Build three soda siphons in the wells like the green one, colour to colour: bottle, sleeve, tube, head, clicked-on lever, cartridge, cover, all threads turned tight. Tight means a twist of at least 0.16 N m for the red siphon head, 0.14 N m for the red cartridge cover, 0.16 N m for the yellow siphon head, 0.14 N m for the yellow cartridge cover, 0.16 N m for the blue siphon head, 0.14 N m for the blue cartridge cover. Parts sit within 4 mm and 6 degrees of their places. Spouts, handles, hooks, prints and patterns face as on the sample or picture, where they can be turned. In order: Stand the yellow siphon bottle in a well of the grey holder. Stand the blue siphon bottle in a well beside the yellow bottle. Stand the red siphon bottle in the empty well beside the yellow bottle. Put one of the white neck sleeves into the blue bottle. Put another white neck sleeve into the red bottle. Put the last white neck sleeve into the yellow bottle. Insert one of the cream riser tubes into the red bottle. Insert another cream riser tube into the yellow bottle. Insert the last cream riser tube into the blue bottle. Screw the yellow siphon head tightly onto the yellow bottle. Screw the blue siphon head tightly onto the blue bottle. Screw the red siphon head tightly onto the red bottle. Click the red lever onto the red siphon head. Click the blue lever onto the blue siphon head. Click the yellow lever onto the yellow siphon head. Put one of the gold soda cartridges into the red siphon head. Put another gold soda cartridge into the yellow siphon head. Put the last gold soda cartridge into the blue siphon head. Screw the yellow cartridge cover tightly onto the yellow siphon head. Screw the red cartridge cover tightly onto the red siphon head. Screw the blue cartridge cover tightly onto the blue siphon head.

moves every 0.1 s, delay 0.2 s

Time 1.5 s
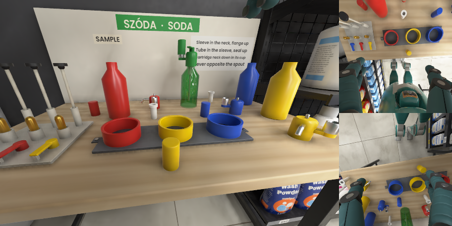C522 R538482286500600500400500500126t500425646i512574647m488574647e610439279 L474459308501600500600499501126t500575645i512426647m488426647e406414279

hold
R500496500 L500496499e499503503
R500488499501500500500e498499503 L500487499501500500500e500505508
R500479499e496496503 L500478498e501500508
R500473499501500500500e496488499 L500472498501500500500e503494505
R500470499501500500500e496482496 L500469498501500500500e505490503
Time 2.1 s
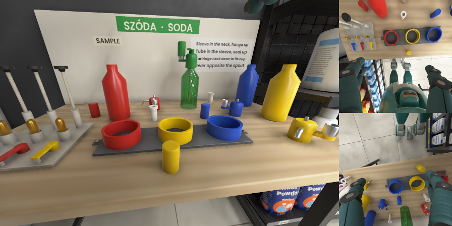C522 R538481285500600501400500500126t500425646i512574647m488574647e609443279 L473457307501600501600499501126t500575645i512426647m488426647e406419281

R500474499501500500500e497482494 L500474499e506488500
R500479500e498484492 L500480500e505488497
R500484501499500500500e498487491 L500486501e505490496
R500490502e498490489 L500491503499500500500e505493494
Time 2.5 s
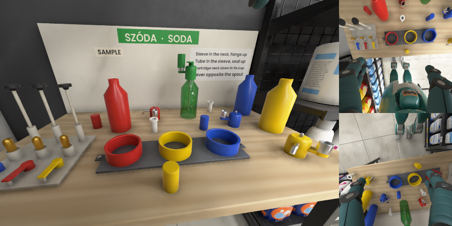C522 R538482283500600503400500500126t500425646i512574647m488574647e608447275 L473458305501600502600499501126t500575645i512426647m488426647e408427279

R500500502498500500500e498500494 L500501504498500500500e505503500
R500504502e498505500 L501506503e503507503
hold
hold
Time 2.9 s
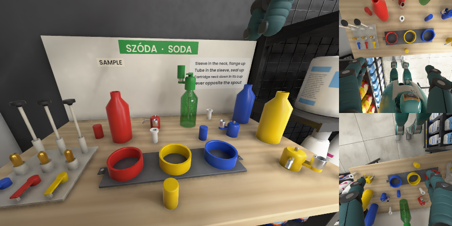C522 R538489284500600500400500500126t500425646i512574647m488574647e607455272 L474466306501600500600499501126t500575645i512426647m488426647e409435278

hold
hold
hold
R501499502499501499500e500495499
